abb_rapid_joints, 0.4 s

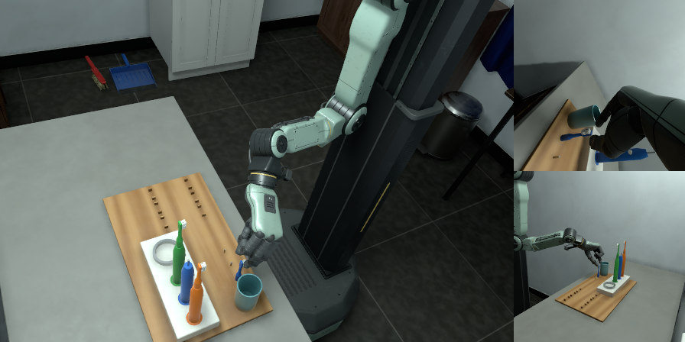R joints -17 -11 121 35 -66 -78, 471 237 955, 52 13 -85, 8 98 19, 8, tips 19 37 148, 21 76 150, 8 52 90, -13 49 79. Torso joints 749. Camera 815 651 1836, -41 -53 -74, -87 47 15
MoveAbsJ [-16.8,-11.1,120.7,35.4,-65.6,-78.0], vmax, fine, tool0;
g_MoveTo 8.1;
Set_thumb [18.9,36.5,148.2];
Set_index [20.8,75.5,150.0];
Set_middle [8.1,51.9,89.6];
Set_ring [-13.3,48.6,79.5];
Set_torso [749.1];

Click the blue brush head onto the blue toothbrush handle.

MoveAbsJ [-17.2,-11.3,118.0,35.3,-63.0,-79.3], vmax, fine, tool0;
g_MoveTo 2.5;
Set_thumb [19.9,40.5,148.2];
Set_index [21.8,71.5,150.0];
Set_middle [8.0,52.0,89.8];
Set_ring [-13.3,48.8,79.5];
